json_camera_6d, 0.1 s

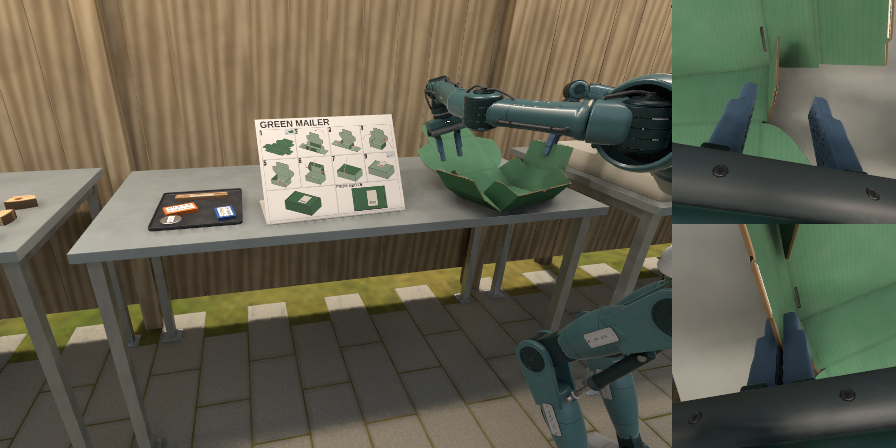R 717 -244 1361, -31 92 26, -83 -12 -55, 2. L 365 -219 1272, 26 92 30, -96 28 -2, 44. Base. Camera 475, 1 -91 -42
{"right": {"position": [0.717, -0.244, 1.361], "rotation": [0.471, 0.384, -0.794, -0.827, -0.120, -0.549], "gripper": 0.002}, "left": {"position": [0.365, -0.219, 1.272], "rotation": [0.100, 0.283, -0.954, -0.959, 0.283, -0.017], "gripper": 0.044}, "base": [0.000, 0.000, 0.000]}

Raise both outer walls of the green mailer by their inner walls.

{"right": {"position": [0.717, -0.244, 1.361], "rotation": [0.471, 0.384, -0.794, -0.827, -0.119, -0.549], "gripper": 0.017}, "left": {"position": [0.367, -0.215, 1.276], "rotation": [0.108, 0.275, -0.956, -0.956, 0.291, -0.024], "gripper": 0.041}, "base": [0.000, 0.000, 0.000]}
